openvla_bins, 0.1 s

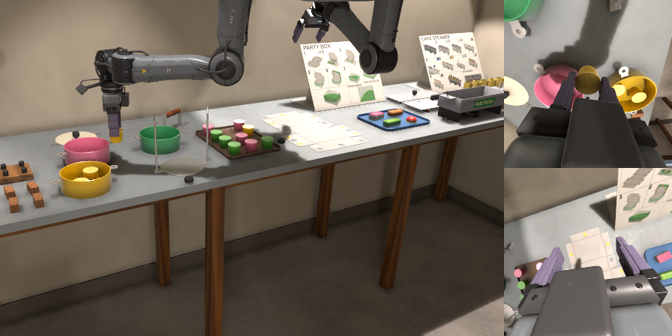R 213 -503 1965, -26 54 80, 91 -13 39, 94. L -417 -117 1551, -4 91 41, 13 41 -90, 43. Base. Camera 1469, 4 -91 -41

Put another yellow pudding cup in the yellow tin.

128 128 128 128 128 128 255 115 136 111 127 135 130 107 128 128 128
